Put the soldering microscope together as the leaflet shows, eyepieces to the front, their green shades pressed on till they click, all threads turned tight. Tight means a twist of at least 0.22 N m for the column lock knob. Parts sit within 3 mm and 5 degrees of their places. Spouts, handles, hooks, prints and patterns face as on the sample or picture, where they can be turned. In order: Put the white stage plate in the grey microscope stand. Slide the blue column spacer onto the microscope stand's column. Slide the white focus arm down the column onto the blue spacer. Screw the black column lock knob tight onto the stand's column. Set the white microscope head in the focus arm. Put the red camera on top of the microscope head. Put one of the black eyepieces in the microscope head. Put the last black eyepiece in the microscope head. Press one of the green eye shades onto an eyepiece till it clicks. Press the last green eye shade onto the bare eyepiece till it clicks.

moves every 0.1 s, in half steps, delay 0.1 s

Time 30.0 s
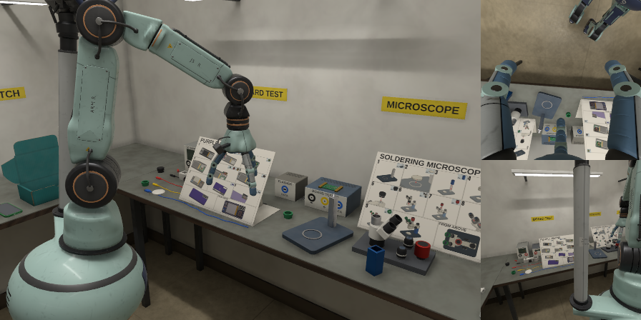C518 R496589492500600501456499590142t500418647i571541647m429541647e420486477

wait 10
B503502504
B512506514
B524512528
B536519542
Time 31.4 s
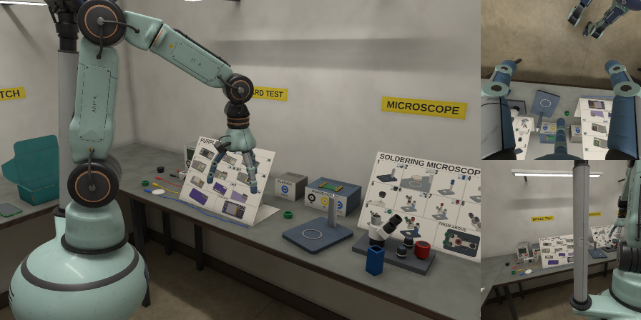C518 R497588496500600501453499589142t500418647i571541647m429541647e422486479

B545524553
B550528560
B554531565
B554531566
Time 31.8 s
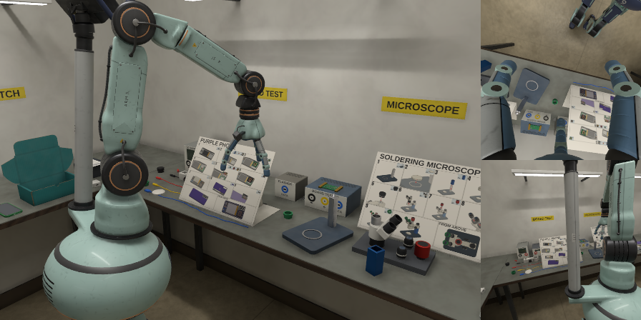C518 R506589529500600501440499580142t500418647i571541647m429541647e432486498

B552530564
B547527558
B540522549
B530516536
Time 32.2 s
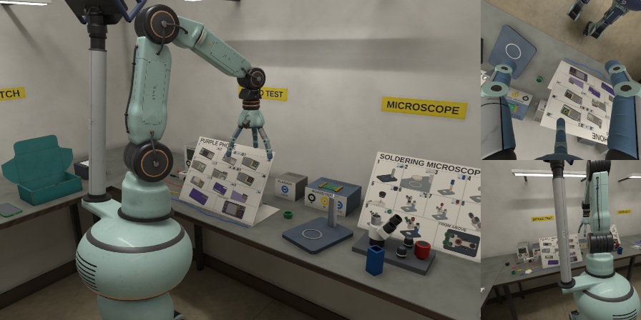C518 R507589571500600500425500566142t500418647i571541647m429541647e442486528

B520510523
B508504510
hold
hold
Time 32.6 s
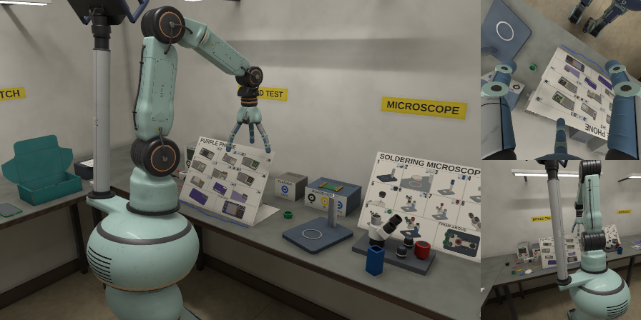C518 R506589580500600500422500563142t500418647i571541647m429541647e443486534

hold
hold
hold
hold
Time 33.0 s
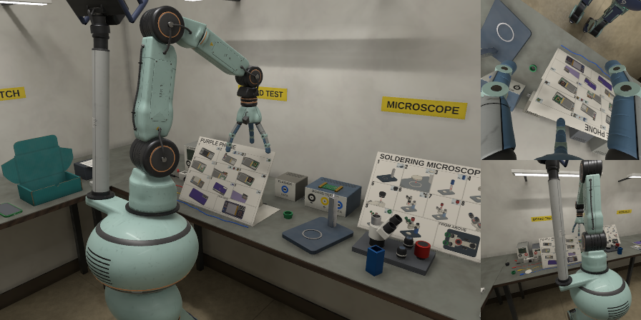C518 R506589579500600501422499563142t500418647i571541647m429541647e443486534

hold
R491504508t500512500i490494500m510494500
R479508517
R458516532t500511500i491495500m509495500
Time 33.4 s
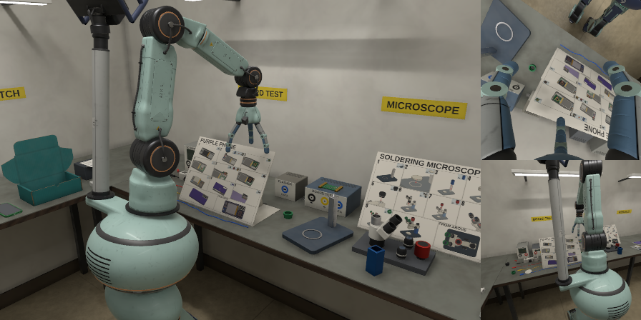C518 R505589580500600501422499563135t500425647i565538647m435538647e443486534

R440524544t500507499i491495499m509495499
R430530554500498500500t500506500i491495500m509495500
R423534560t500505500i491495500m509495500
R421534562t500506500i490494500m510494500
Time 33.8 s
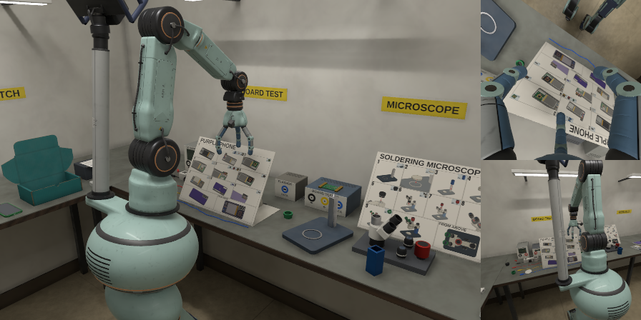C518 R489596592500600500422500562109t500436647i553531647m447531647e443486535

R421534560502498502500t500507500i490494500m510494500
R421536560502496502500t500508500i490494500m510494500
R421538560t500508500i490494500m510495500
R421538562500498500500t500508500i496498500m504498500
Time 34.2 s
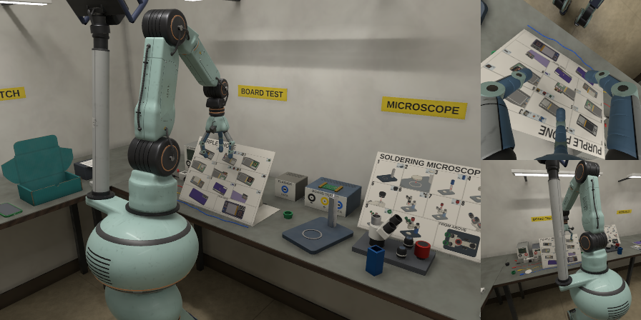C518 R474602603500600500421500561088t500443647i543525647m457525647e444487539

R421536562t500508500i496498500m504498500
R421536562500498502500t500508500
R421538560t500503500i494496499m506496499
R421540562502498502500t500517497i477487493m523486493
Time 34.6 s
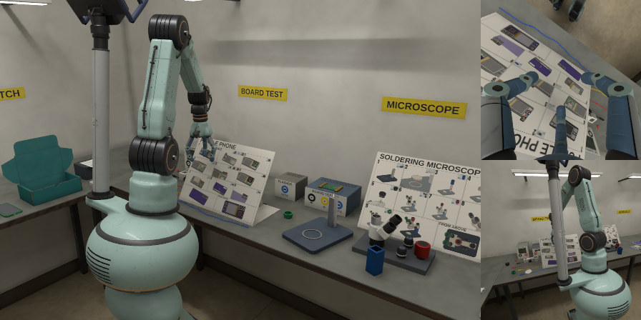C518 R457610616501600499420501560074t500453647i538522647m462522647e445490550

R421538562502496502500t500506499i493496499m507496499
R419538562t500501500i505503501m495503501
R421540560
R423542562500498502500
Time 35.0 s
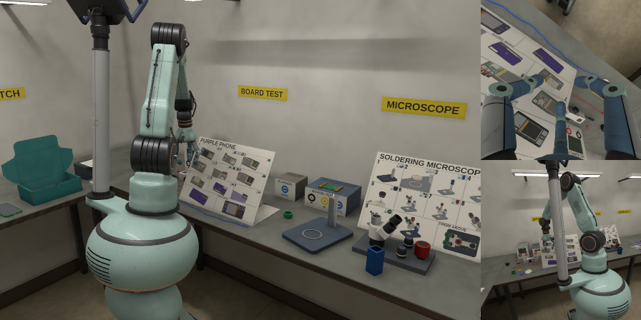C518 R439619628501600499419501559059t500459646i531518646m469518646e442495564

R423542562
R423544560502498502500i502501500
R423548560
R426550557502498500500
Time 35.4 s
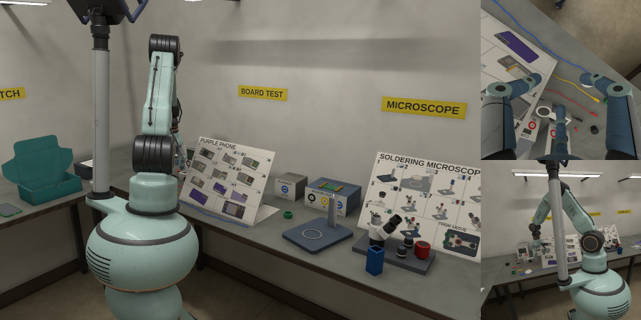C518 R420629643500600500418501557069t500457646i537521646m463521647e433507582

R428554556
R432558554500498502500
R437562548500498502500
R453562537502498502500
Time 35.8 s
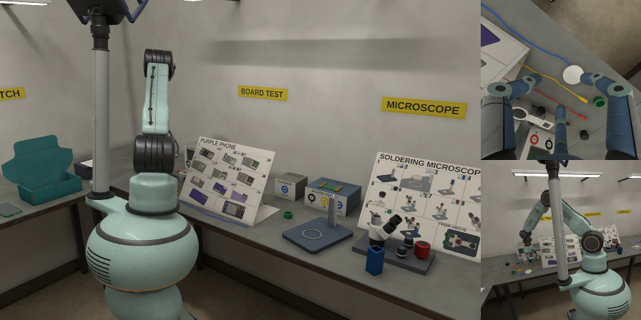C518 R407640653500600499417501556069t500457646i537521646m463521647e426516591

R467556526502498502500
R483540514
R493526506
R498512502
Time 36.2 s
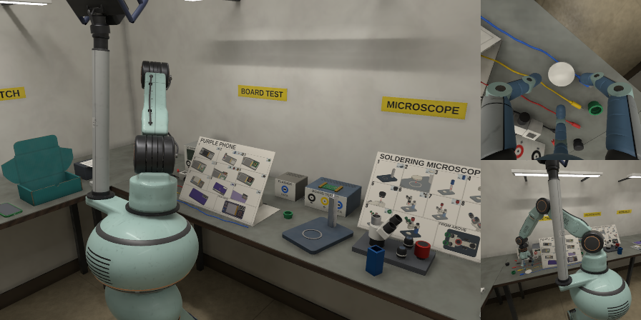C518 R400651658500600500417500556069t500457646i537521646m463521647e421527599

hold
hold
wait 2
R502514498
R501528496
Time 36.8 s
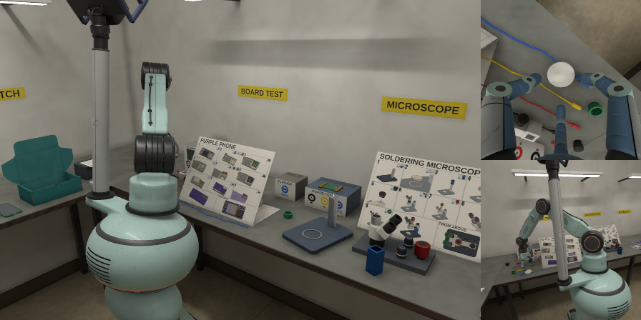C518 R400652658500600500417500556069t500457646i537521646m463521647e421528600

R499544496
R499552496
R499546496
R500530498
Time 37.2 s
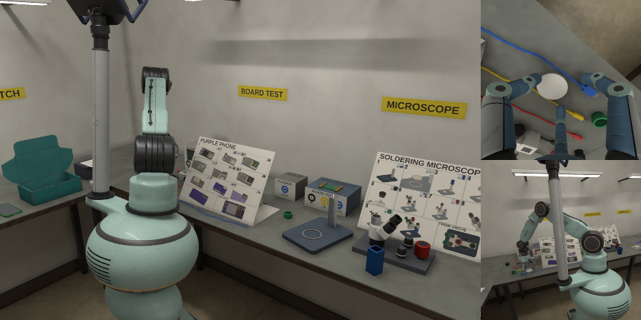C518 R400660657500600500417500555069t500457646i537521646m463521647e420533603

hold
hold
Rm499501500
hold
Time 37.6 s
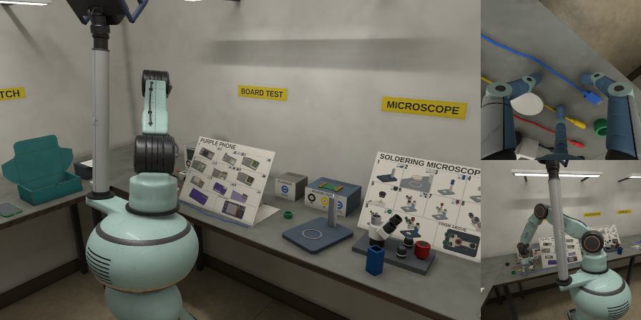C518 R400664657500600500417500556069t500457646i537521646m464521646e420535604

hold
R500494498
R502480500i500501501m499501501
R507460503
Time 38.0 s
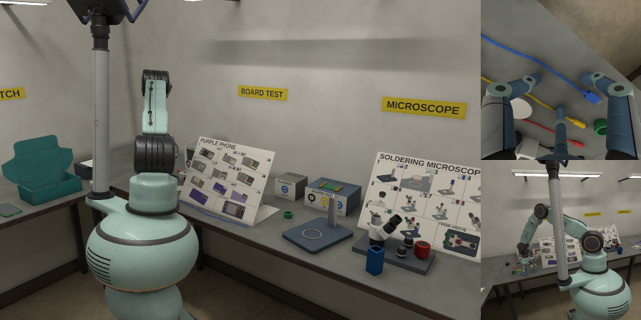C518 R400663657500600500417500556070t500457646i538521646m463521646e420535604

R516446507
R534450515i500499500
R552464522
R554490523498500498500
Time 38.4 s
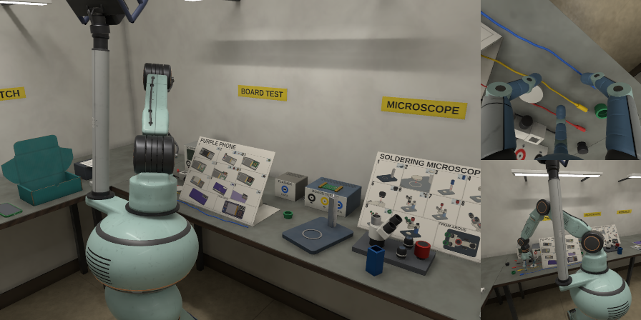C518 R405653659500600500417500556071t500457646i538522647m462522647e423529601

R547516518m501500499
R529524512
R511520506
R502512500
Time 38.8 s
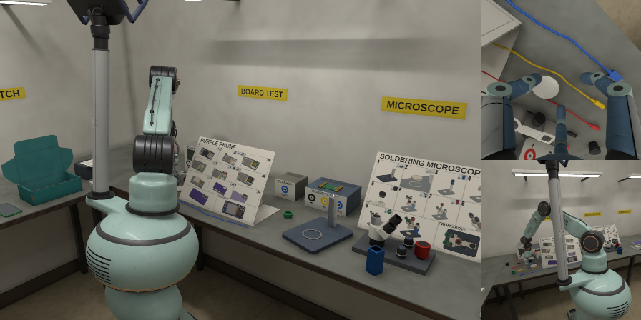C518 R414656663500600499417501555070t500457646i538521647m463522646e428532603

hold
hold
hold
hold
R509500504
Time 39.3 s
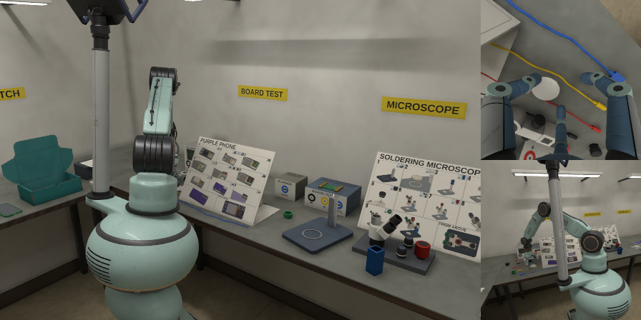C518 R414656662500600499417501555070t500457646i538521647m463522646e428532603

R519498510
R530498516502500500500
R537498519502500502500
R532498514
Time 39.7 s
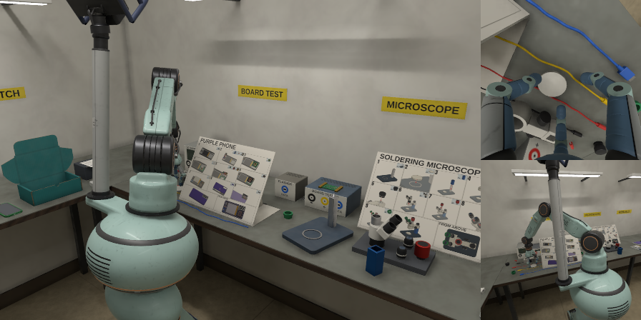C518 R419656665500600500417500555070t500457646i538521647m463522646e429533603

R521498510
R509500504
hold
hold
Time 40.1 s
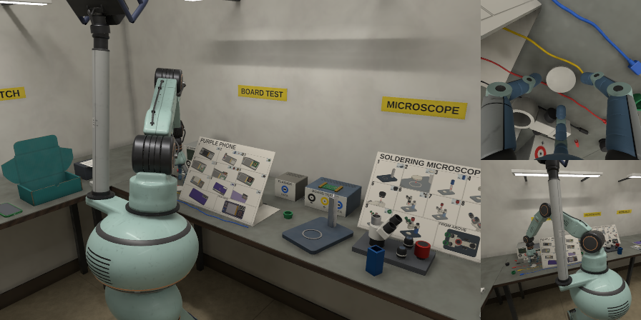C518 R422656667500600500417500556070t500457646i538521647m463522646e432533604

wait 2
R498508500
R498518500
R500530500
R500538500
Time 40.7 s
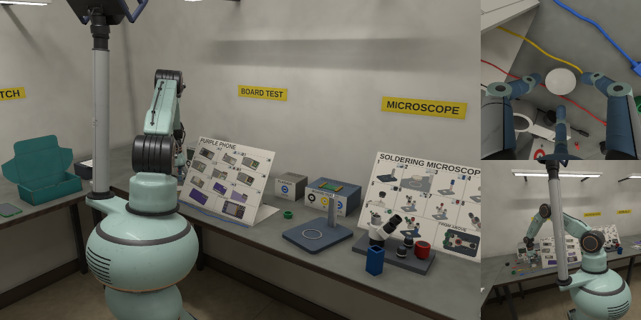C518 R422658667500600500417500556070t500457646i538521647m463522646e432535605

R500532500
R500520500
R500508500
hold
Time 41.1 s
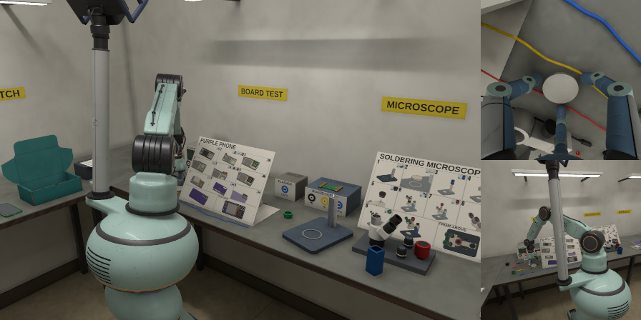C518 R422664667500600500417499556070t500457646i538521647m463522646e432539607

R502504500500500498500i499501500
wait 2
Rt500505500i496498500m504497500
R500502500
Rt500505500
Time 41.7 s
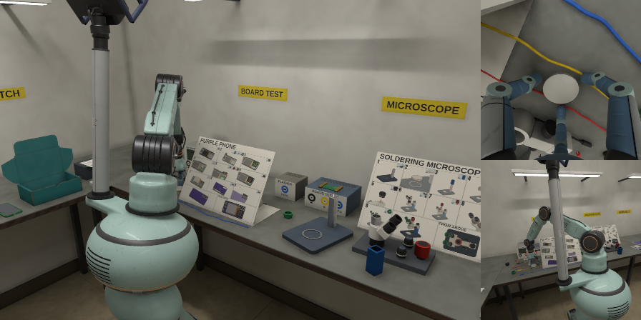C518 R422664667500600500417500555070t500458646i538522646m464522646e432539607

Rt500505500i496498500m504498500
Rt500505500i496498500m504498500
Rt500505500i496498500m504498500
R500500500t500505500i496498500m504498500
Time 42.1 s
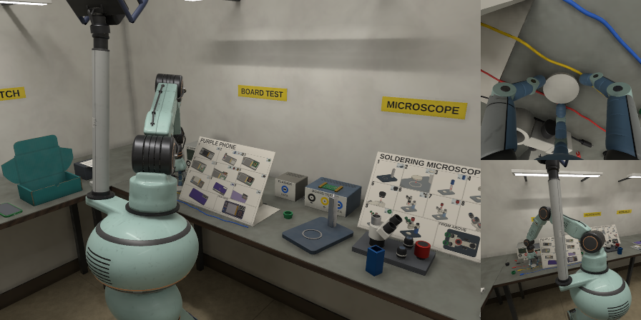C518 R422664667500600500417500556060t500465647i536520646m468519646e432539607

R498490498t500499500i496498500m499500500
R492474500t500501500i499499500m501499500
R473452498t500505499i495497499m506496499
R457434491t500507498i494497498m507496498
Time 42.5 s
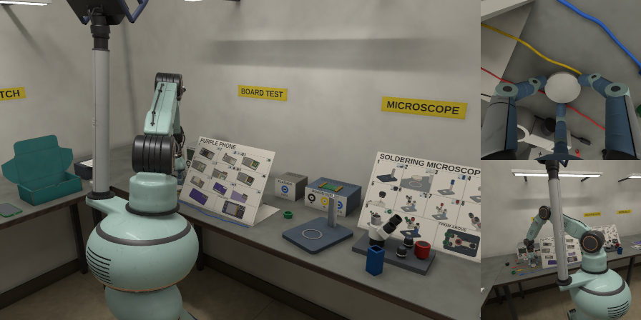C518 R422661667500600500417500556057t500466647i533519646m469518647e431537606

R455420473500502500500t500506499i494497499m507496499
R468418456500504500500t500503501i498499501m502499501
R498428435498506500500t500502501i498499501m502499501
R526442421498506500500t500503501i498498501m502498501
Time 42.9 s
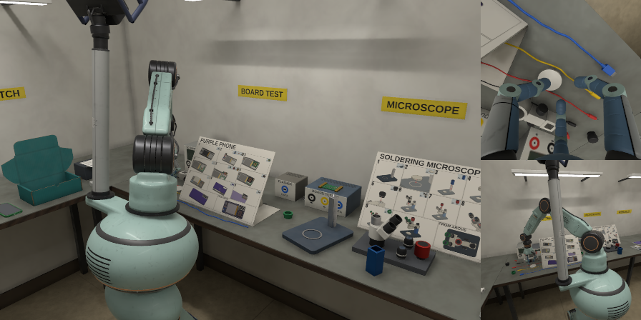C518 R413645661500600501418500557042t500473646i528516645m476514646e428524598

R547458416t500505500i497498500m504498500
R559468416498504500500t500505500i497498500m504498500
R566478418498506500500t500505500i496498500m504498500
R571482419498506500500t500505500m504498500
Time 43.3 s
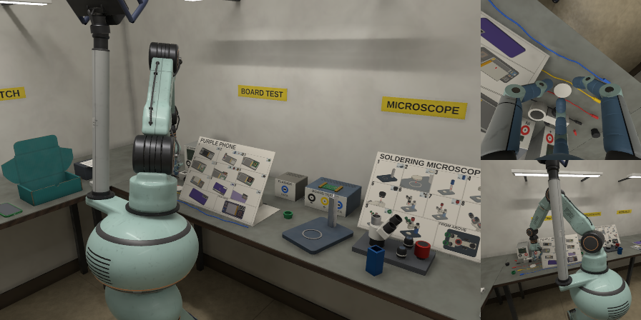C518 R422635644500600501420500560035t500478647i525515646m479512646e434509585

R573486421498506500500t500505500i496498500m504498500
R575488420498506498500t500505500i496498500m504497500
R577492422500506498500t500505500i496498500m504497500
R577492422500506500500t500505500i496498500m504497500
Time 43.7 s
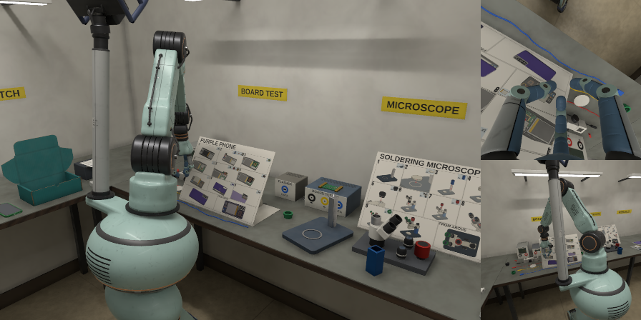C518 R438632626500600500423500563025t500484647i521512646m483510646e442501573

R576494424498506500500t500505500i496498500m504498500
R576494426498506498500t500505500i496498500m504498500
R578496426498506498500t500505500i496498500m504498500
R580496425498506498500t500505500i496497500m504498500
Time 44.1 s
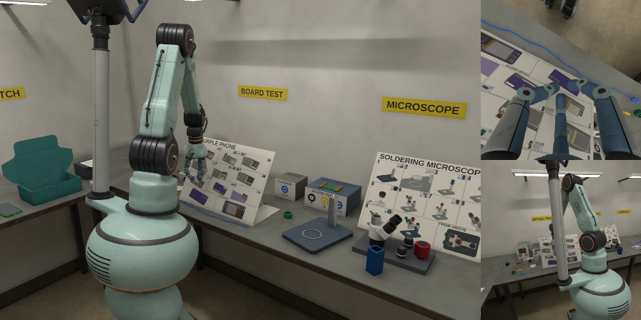C518 R455631610500600501426499567014t500490647i517510646m487507647e448495562

R580496427500504498500t500505500i496497500m504497500
R580498427500504498500t500503500i496497500m505497500
R583498429498506498500i496498500m505497500
R585498428498506498500i496498500m505497499
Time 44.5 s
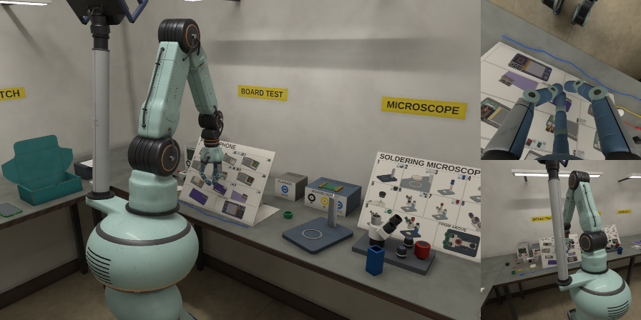C518 R475630592500600501428499570003t500495647i512507647m491505648e454493552

R585498430500506498500i496498500m505497499
R586500434500506498500i496497500
R589502438498506498500i495497500
R594504443498506498500i495497499
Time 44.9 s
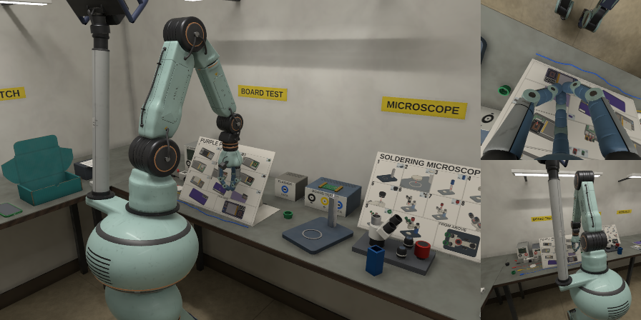C518 R491630579500600501431499573001t500494648i509505647m493504649e458492548

R595508449498506498500t500505497i495498497m507495496
R600512454500506498500i496498497m507496496
R601516458500504498500i496498497
R602520460498504498500t500506498i495497497m508495496
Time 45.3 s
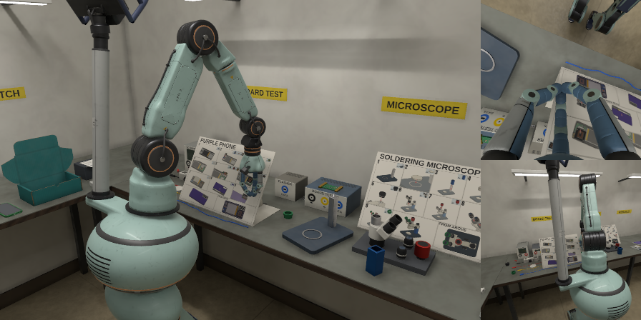C518 R512631568500600501435499576000t500494647i507504647m493504648e468496547

R602522460498506498500
R599524458500506498500t500505497m507496496
R597526456500506498500t500504497i496498498
R597530456500506498500m506497496
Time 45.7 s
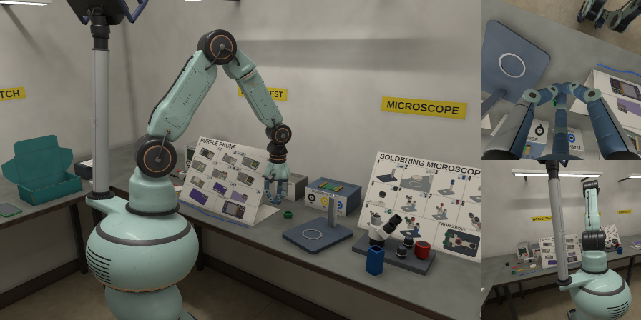C518 R533635559500600501438500578000t500494648i507504647m493504648e483503546

R594536459500506498500i495497497m507496496
R588542461
R573546468500502498500m506497496
R552546476500502498500
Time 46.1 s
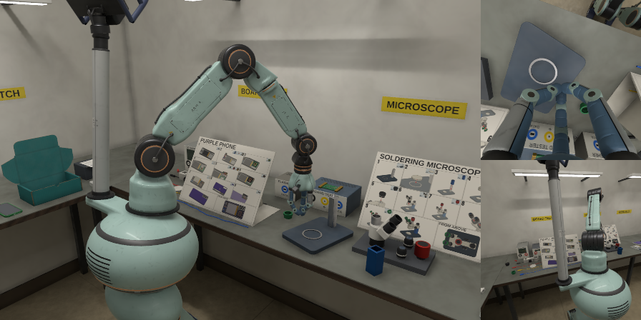C518 R553643550500600500441500580000t500494647i507504647m494504648e497514542

R530538487500502498500
R511528496t500504498
Ri496498498
R500504500
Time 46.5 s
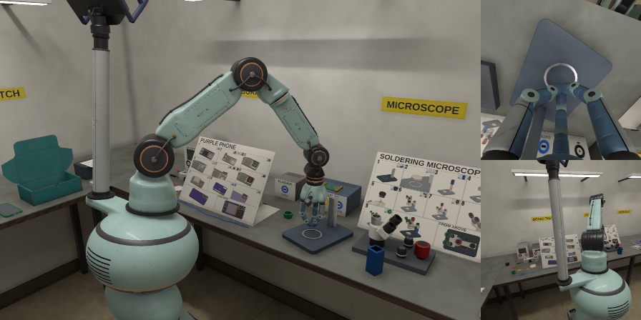C518 R561651547500600500442500581000t500494647i507504647m493504647e505522541

Rt500503498m506497497
hold
hold
R489494506t500500499i499500499m503499498
R476484513t500484501i512507501m488508501
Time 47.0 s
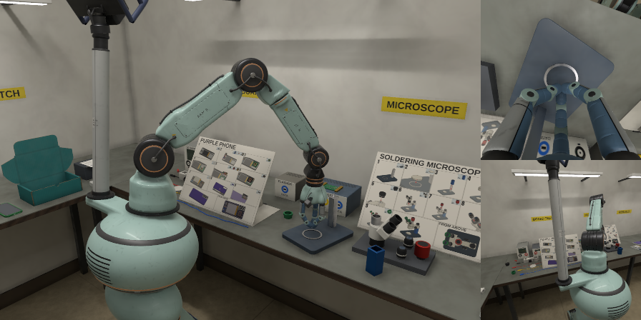C518 R561652547501600500442500581000t500494647i507504647m493504647e505522541

R456470524t500473501i525515501m473516501
R438458534t500465500i529517500m469518500
R423450541500502502500i521512499m477513499
R416448547500504502500
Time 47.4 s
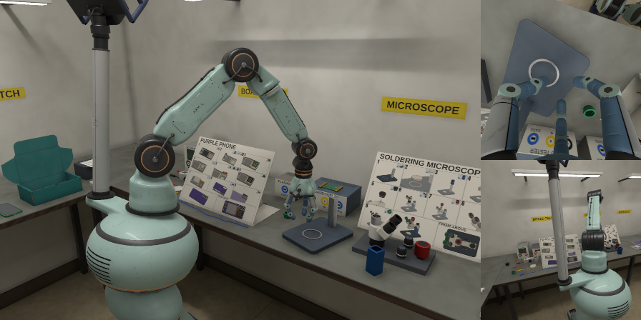C518 R550644552501600500442500581056t500463648i530518647m469519648e498515543

R414450549t500496499m496502499
R413454550500504502500
R411458550500504502500
R411460552500504502500t500501500
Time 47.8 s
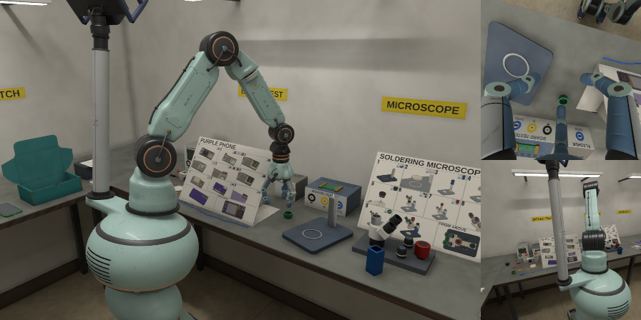C518 R531634563501600500444500583071t500456646i537522646m462523647e482503547

R411464552500504502500m500499499
R409466554
R408470555500504502500m500499500
R408474557
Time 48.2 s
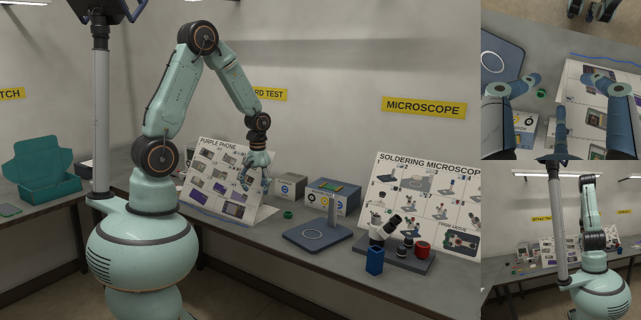C518 R509625575501600500447500585071t500457646i537522646m463522646e463494547

R408478559500504502500
R411480560500504502500
R409484561500504502500
R409486563500504502500
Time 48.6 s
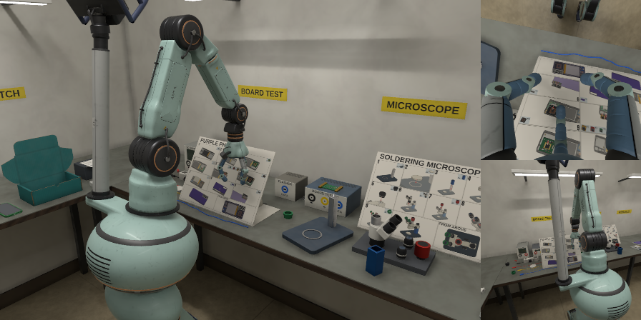C518 R492621586501600500449501586071t500457646i537522646m462522647e455491546

R410490565500504502500
R410492567
R412492568502504502500
R413492570
